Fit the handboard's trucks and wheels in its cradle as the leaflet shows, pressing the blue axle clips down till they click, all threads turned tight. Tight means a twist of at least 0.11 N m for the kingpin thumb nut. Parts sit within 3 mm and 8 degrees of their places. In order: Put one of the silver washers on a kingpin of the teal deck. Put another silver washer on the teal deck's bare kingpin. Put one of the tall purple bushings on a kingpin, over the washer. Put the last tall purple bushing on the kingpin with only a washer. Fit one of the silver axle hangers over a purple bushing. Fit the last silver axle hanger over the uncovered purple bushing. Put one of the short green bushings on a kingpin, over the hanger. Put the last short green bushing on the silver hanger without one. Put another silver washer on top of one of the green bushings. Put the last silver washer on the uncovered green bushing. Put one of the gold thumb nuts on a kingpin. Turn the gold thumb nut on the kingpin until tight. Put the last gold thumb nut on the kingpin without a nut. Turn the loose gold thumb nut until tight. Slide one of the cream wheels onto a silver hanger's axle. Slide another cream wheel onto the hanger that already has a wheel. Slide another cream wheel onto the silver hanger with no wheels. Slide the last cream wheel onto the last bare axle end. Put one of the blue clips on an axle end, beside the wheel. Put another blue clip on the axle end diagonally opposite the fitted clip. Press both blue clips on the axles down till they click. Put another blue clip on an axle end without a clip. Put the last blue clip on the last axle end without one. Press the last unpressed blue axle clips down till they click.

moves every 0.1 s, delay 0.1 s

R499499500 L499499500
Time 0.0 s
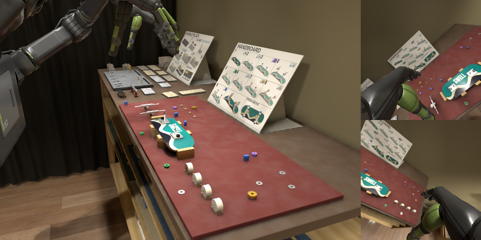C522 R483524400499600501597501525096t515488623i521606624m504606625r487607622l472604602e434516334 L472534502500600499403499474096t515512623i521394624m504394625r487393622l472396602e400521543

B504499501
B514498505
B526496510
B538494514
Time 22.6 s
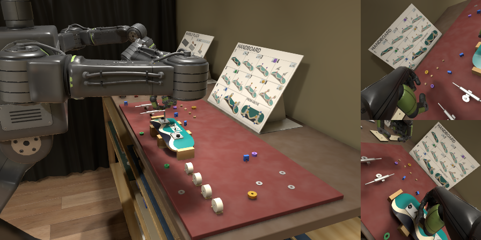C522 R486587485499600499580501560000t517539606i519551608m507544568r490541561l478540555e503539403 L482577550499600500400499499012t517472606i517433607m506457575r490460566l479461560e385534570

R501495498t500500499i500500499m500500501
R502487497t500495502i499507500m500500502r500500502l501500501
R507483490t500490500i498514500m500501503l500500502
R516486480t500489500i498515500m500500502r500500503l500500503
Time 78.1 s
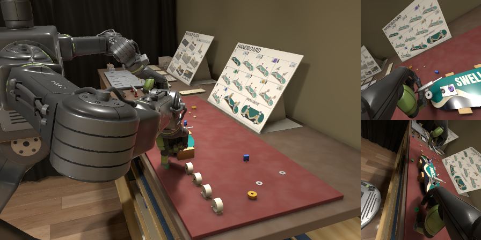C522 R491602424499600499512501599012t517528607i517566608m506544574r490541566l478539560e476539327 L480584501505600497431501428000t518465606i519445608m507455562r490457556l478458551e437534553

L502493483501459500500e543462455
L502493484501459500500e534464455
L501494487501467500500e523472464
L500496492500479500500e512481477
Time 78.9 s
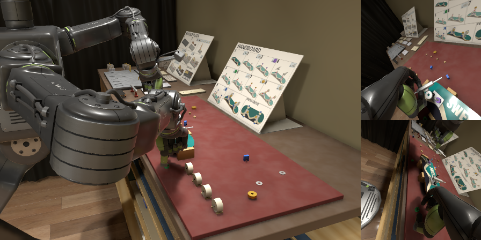C522 R491602423499600499512501599012t517528607i517566608m506544574r490541566l478539560e476539327 L481580491507600504507504400000t518465606i519445608m507455562r490457556l478458551e454514530

L499500493500487501500e491426448
L500500495500484499500e486425435
L501500495500483498500e488453442
L501505496500486499500e495479457
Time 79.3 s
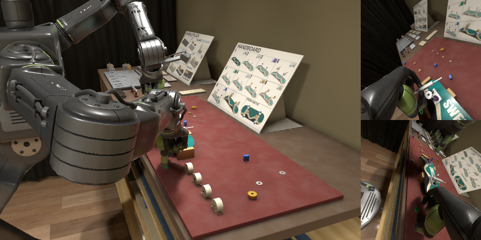C522 R491602423499600499512501599012t517528607i517566608m506544574r490541566l478539559e476539327 L482580488507600506526504404000t518465606i519445608m507455562r490457556l478458551e450488506

L500511499499492500500e500494472
L500511500499497500500e502500484
Le502501493
L498500500
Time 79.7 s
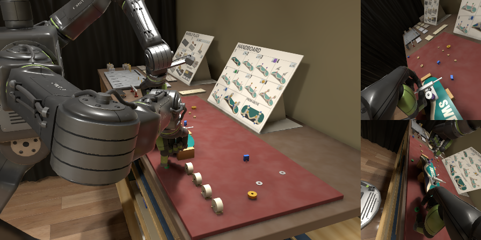C522 R491602423499600499512501599012t517528607i517566608m506544574r490541566l478539560e476539327 L483585486506600506536503407000t518465606i519445608m507455562r490457556l478458551e450486498

hold
hold
hold
hold
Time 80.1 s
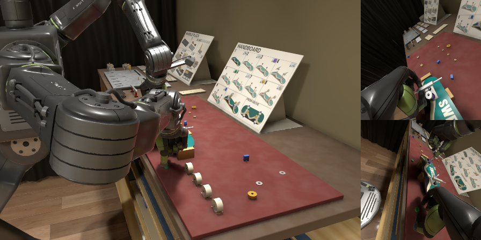C522 R491602423499600499512501599012t517528607i517566608m506544574r490541566l478539560e476539327 L483584486506600506536503407000t518465606i519445608m507455562r490457556l478458551e450486498

L498500501
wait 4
L499499501
hold
hold
L497501502499499500500
L496503503498498499500e498498499
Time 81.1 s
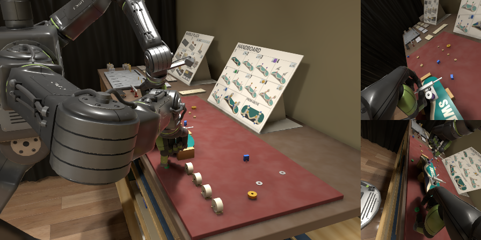C522 R491602423499600499512501599012t517528607i517566608m506544574r490541566l478539560e476539327 L483585487506600506536503407000t518465606i519445608m507455562r490457556l478458551e450486498

L495504504498498499500e497496497
L495503504498499499500e497496498
L495503503498499500500e498498499
L496503502e500500498
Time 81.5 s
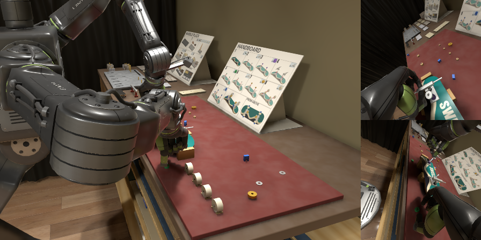C522 R491602423499600499512501599012t517528607i517566608m506544574r490541566l478539559e476539327 L481587488508600503538500408000t518465606i519445608m507455562r490457556l478458551e449485498

L498503501e501501497
L499502501e502501497
L500502500e502502497
L500502500e501502497
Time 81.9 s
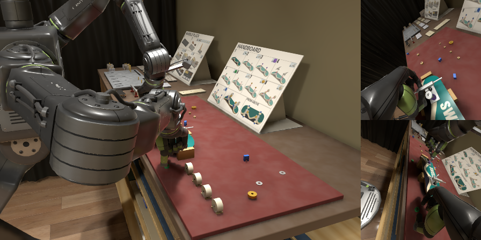C522 R491602423499600499512501599012t517528607i517566608m506544574r490541566l478539560e476539327 L481588488507600502539499408000t518465606i519445608m507455562r490457556l478458551e450485497

hold
hold
hold
hold
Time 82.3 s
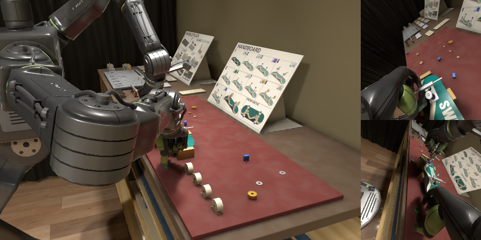C522 R491602423499600499512501599012t517528607i517566608m506544574r490541566l478539559e476539327 L481589488507600502538499408000t518465606i519445608m507455562r490457556l478458551e450485496

hold
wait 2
R499505503 L499505501
R499511506 L499509501t501497499e504504492
R499513505 L499510501e504503490
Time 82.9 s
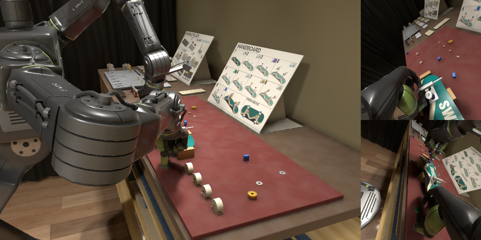C522 R491604424499600499512501599012t517528607i517566608m506544574r490541566l478539560e477540328 L481591488507600502539499408000t518465606i519445608m507455562r490457556l478458551e451487495

R499512503t500505500i500495500 L499507501t500498499i500504498e502502492
R498507501 Lt500499500i500501500
R498502501i501495500 Lt500501500i500499500
Ri501495500 Lt500504501i500497500
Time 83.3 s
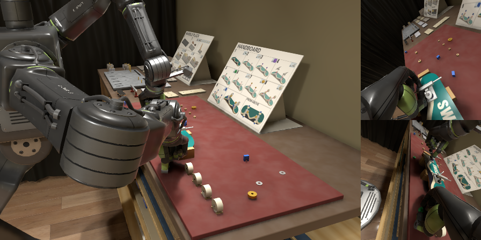C522 R491608425499600499512501599005t517532607i518561608m506544574r490541566l478539560e478541329 L481593488507600502539499408002t518466606i519444608m507455562r490457556l478458551e451487493

Rt500501500i501495500 Lt500505501i500495499
Rt500502500i500495500 Lt500507500i499492499m500501505r500502504l500500503
Rt500499499i500499499 Lt500502500i499494500m500502507r500501504l500501503
R499500500t500501498i500498498m500500498r500500498l501500499 Lm500502508r500502507l501502506
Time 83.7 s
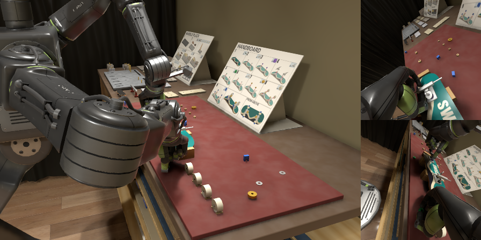C522 R491608425499600499512501599003t517532607i518558608m506544574r490541566l478539559e478541329 L481593488507600502539499408010t517472607i518436608m507457568r490458559l478459554e451487493

Rm500500497r500500497l501500497 Lt500498500m499500506l500501503
Rt500503499i500497499m500500497 Lm499499504r500500503l500500503
Rm500500497r500500497l500500498 Lm500499503r500500502l500500502
Rl500501498 Lm500500502r500500502
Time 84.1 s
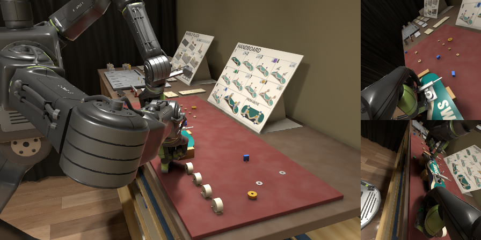C522 R491608425499600499512501599002t517533606i518558608m507544570r490540562l479539556e478541329 L481593488507600502539499408009t518471607i518436608m506456573r490459564l478460558e451487493

Rm500500498r500501498
Lr500500502l500500501
hold
Ll500501501
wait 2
Ll501500500
hold
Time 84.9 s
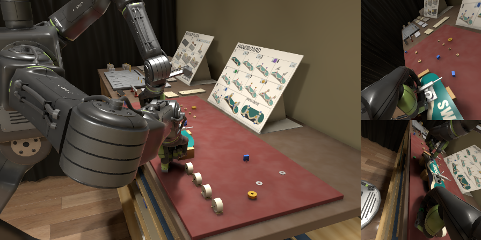C522 R491608425499600499512501599002t517533606i518558608m507544568r490541561l479540555e478541329 L481593488507600502539499408009t518470607i518436608m506457574r490459566l478461560e451487493

hold
hold
hold
hold
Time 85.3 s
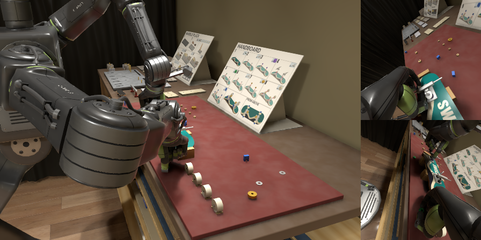C522 R491608425499600499512501599002t517533606i518558608m507544568r490541561l479540555e478541329 L481593488507600502539499408009t518470607i518436608m506457574r490459566l479461559e451487493

R499493501 L499491500t500502500i500498500e498498506
R499485501 L499483500e496495513
R499471501 L498477503500501500500e493492518
R499460502500501500500 L497477506500503500500e492493521
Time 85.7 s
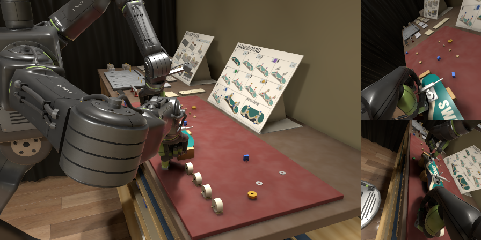C522 R491602425499600499512501599002t517533607i518558608m507544568r490541561l479540555e478539329 L481587488507600502538499408012t518472606i518434608m506457574r490459566l479461559e449485498

R499457508500507500500 L496482515500508501500e492497531
R500463516500514500500 L494489526499513501500e491501543
R502476526499521500500 L493491536499518502500e486505556
R503489533499527500500t501503499i501496499m500500499r500500499l500500499 L492491542500522502500e478505558
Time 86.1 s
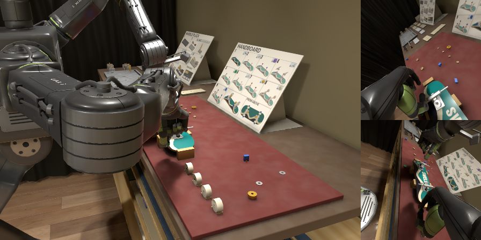C522 R492587431499600499531501595002t517534606i518557608m507544568r490541561l479540555e483535333 L479581498506600500521499402012t518472607i518434608m506457574r490459566l479461559e444485516

R503495537500532500500i501496498 L491490545500523502500e470505557
R503495538501534500500t501504498i501495498m500500498r500501498l500501498 L490488544500524502500e464511561
R503494537500533499500t500505498m500501498r500501498 L490489543500523502500e459522563
R503495536500532499500m500501498r500501498e530496568 L490490543501523502500e454531562
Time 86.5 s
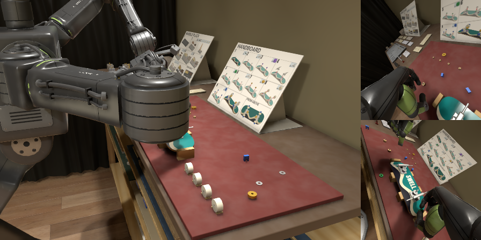C522 R494585445498600500567502574001t518533607i519557608m507544567r490542559l478541554e498535356 L476578515502600498490499401012t518472607i518434608m506457574r490459566l479461559e429490543

R502496533500529499500e522496564 L492491538501520501500e455533551
R501498527500524500500m500500499l500500499e514497555 L493493531501516501500e461530537
R501502516500516500500t500504498 L495500519501510501500e476521521
R501506507500509500500t500503498i500497498m500499501l501500500 L497505508501505500500
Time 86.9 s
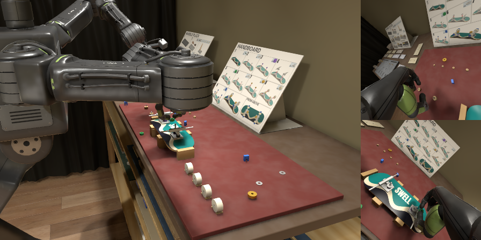C522 R495585459499600500591501542002t517533607i519557608m507545565r490542558l478541552e504534378 L472575531500600499462499407012t518472607i518434608m506457574r490459566l479461559e412502559

R500505501r500499501l501499501 L499504501
R500502499m500500502r500499502l501499502
L499499499500500500500
hold
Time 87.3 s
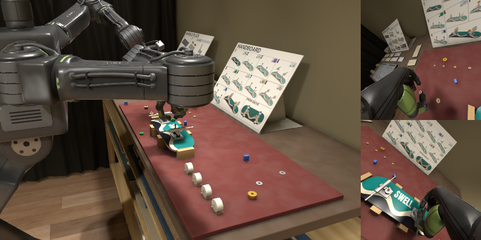C522 R495586459499600500592501539002t517533607i518557608m507544567r490541560l479540554e504535380 L472577532500600499461499408012t518472607i518434608m506457574r490459566l479461559e411503560

hold
hold
R499499498 L500498498
R500499497 L501498497
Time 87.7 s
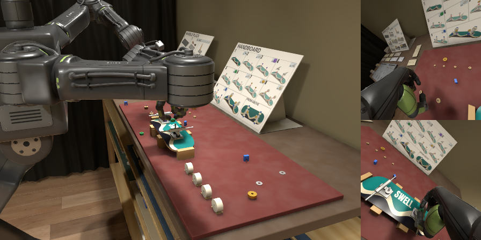C522 R495586459499600500592501539002t517533607i518557608m507544567r490541560l479540554e504535380 L472577532500600499461499408012t518472607i518434608m506457574r490459566l479461559e411503560

hold
hold
hold
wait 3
R502503499
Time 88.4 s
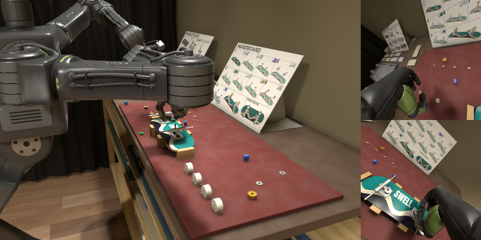C522 R495586459499600500592501539002t517533607i518557608m507544567r490541560l479540554e504535379 L472577531500600499461499408012t518472607i518434608m506457574r490459566l479461559e412503560

R505506499
R506506499
R504504498
R501503498
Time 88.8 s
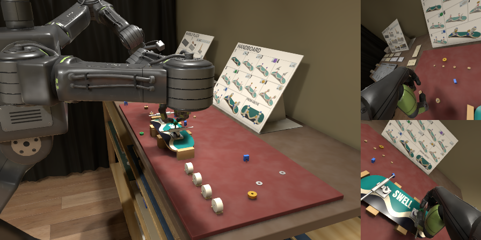C522 R497589459499600500592501539002t518533607i518557608m507544567r490541560l479540554e504536378 L472577531500600499461499408012t518472607i518434608m506457574r490459566l479461559e412503560

R499502499
hold
hold
hold
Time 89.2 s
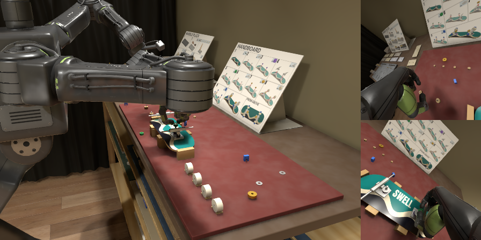C522 R497590459499600500592501539002t518533607i518557608m507544567r490541560l479540554e504537378 L472577531500600499461499408012t518472607i518434608m506457574r490459566l479461559e412503560

hold
hold
hold
hold
hold
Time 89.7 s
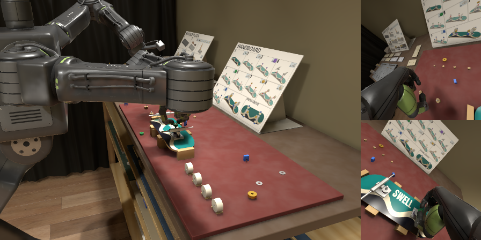C522 R497590459499600500592501539002t518533607i518557608m507544567r490541560l479540554e504537378 L472577531500600499461499408012t518472607i518434608m506457574r490459566l479461559e412503560

hold
hold
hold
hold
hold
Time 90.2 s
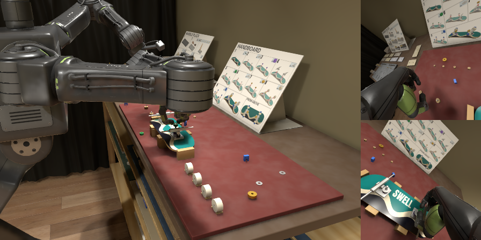C522 R497590459499600500592501539002t518533607i518557608m507544567r490541560l479540554e504537378 L472577531500600499461499408012t518472607i518434608m506457574r490459566l479461559e412503560

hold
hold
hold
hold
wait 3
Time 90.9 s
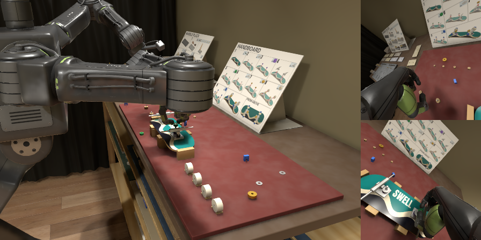C522 R497590459499600500592501539002t518533607i518557608m507544567r490541560l479540554e504537378 L472577531500600499461499408012t518472607i518434608m506457574r490459566l479461559e412503560

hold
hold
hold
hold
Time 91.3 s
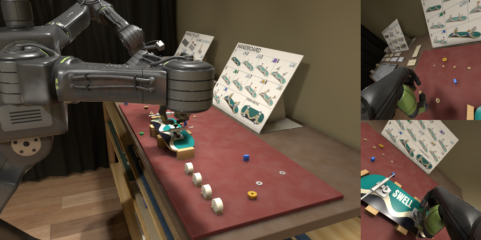C522 R497590459499600500592501539002t518533607i518557608m507544567r490541560l479540554e504537378 L472577531500600499461499408012t518472607i518434608m506457574r490459566l479461559e412503560

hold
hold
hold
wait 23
R499503499
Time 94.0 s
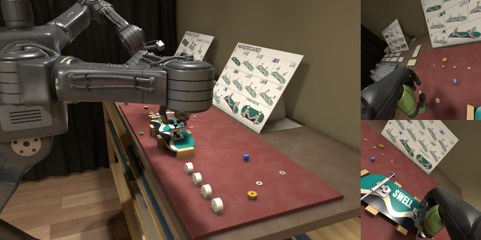C522 R497590459499600500592501539002t518533607i518557608m507544567r490541560l479540554e504537378 L472577531500600499461499408012t518472607i518434608m506457574r490459566l479461559e412503560

R499508499
R499509499
R499506499t500502499m500500501
R499503499t500501500i500499500
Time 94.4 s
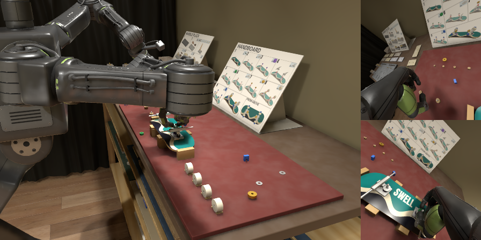C522 R497593459499600500592501539002t518533607i518557608m507544567r490541560l479540554e504539378 L472577531500600499461499408012t518472607i518434608m506457574r490459566l479461559e412503560

R499501499t500499500i500501500m500500499
Rt500496500i500503500m500500499
Rt500494501i499506500
Rt500494501i499508500m500499504r500500502l500500502
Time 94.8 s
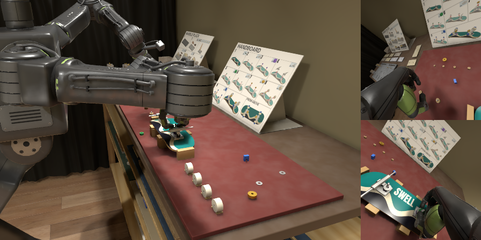C522 R497593459499600500592501539005t518531607i518559608m507544567r490541560l479540554e504539378 L472577531500600499461499408012t518472607i518434608m506457574r490459566l479461559e412503560

Rt500498500m500499505r500500503l500500503
Rm500500506r500500503
R499498499t500500499
R500491499r500500502l500500502
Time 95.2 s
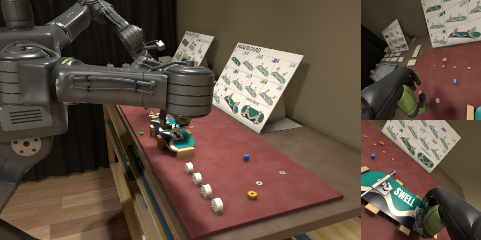C522 R497593459499600500592501539012t518527607i517566608m507544572r490541563l479540557e504539378 L472577531500600499461499408012t518472607i518434608m506457574r490459566l479461559e412503560

R500484499 L499499498
R501479498m499500501r500500502 L498501492
R503478494r500499501l500499501 L497504484500499500500
R509484484500498500500r500499501 L496509471500497500500
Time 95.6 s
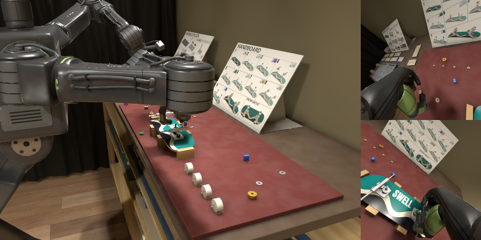C522 R498586458499600500592501539013t518527606i517566608m506544574r490541565l478540559e504535377 L472577528500600499461499408012t518472607i518434608m506457574r490459566l479461559e414503559

R517490474500496500500e492492462 L495514458500496500500
R524493464500494500500e486494449 L495516450500496500500
R528492457500493500500e479497442 L495516448500496500500
R529491455500493500500e473498442 L493517448500496501500
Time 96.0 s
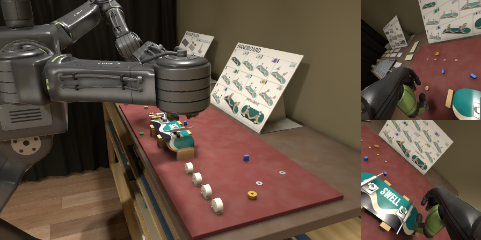C522 R506582447499600499589501545013t518527606i517566608m506544574r490540566l478539559e498533357 L470583512500600499466499406012t518472607i518434608m506457574r490459566l479461559e435502546

R529491456500493500500e470499447 L493517449500495500500e544510455
R529489457500493500500e469500454 L493516451500495500500e541510454
R530488456500493499500e469498460 L494516453499496500500e537512454
R529492457500492500500e471500468 L494521463499497501500
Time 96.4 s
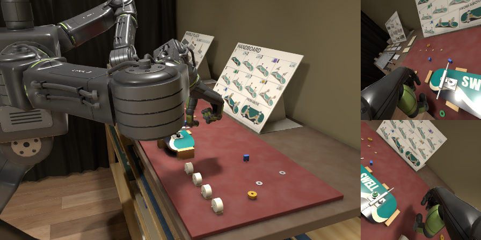C522 R521578425499600500583501555013t518527606i517566608m506544574r490540566l478539559e485532336 L468592487499600500474500404012t518472607i518434608m506457574r490459566l479461559e453507526

R528492459500493500500 L496522473500498500500e521528476
R524492465500494500500 L497519485e514542495
R519493472500495499500 L498514495499499500500e507548509
R512499483500496499500 L499508501e502531510
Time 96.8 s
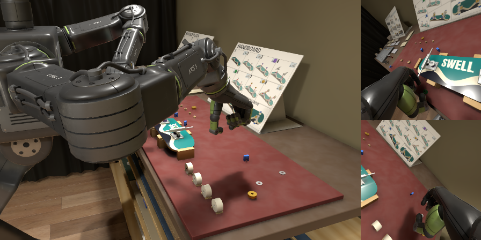C522 R532576409498600500578501563013t518527606i517566608m506544574r490540566l478539559e477532328 L467600479499600500476500403012t518472607i518434608m506457574r490459566l479461559e460523522

R506505492 Le500513504
R501506497
hold
hold
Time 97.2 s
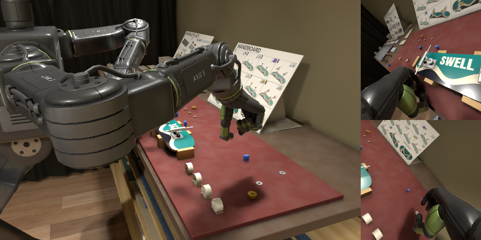C522 R534578407499600500576501564013t518527606i517566608m506544574r490540566l478539559e476533327 L467601479499600500476500403012t518472607i518434608m506457574r490459566l479461559e460526523

hold
R498499501
hold
L498499501
L498500502
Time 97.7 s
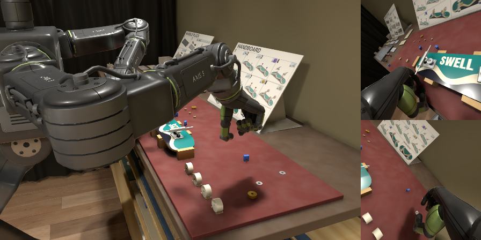C522 R534578407499600500577501564013t518527606i517566608m506544574r490540566l478539559e475533327 L467601479499600500476500403012t518472607i518434608m506457574r490459566l479461559e460526523

hold
hold
hold
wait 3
L497505503500501500500
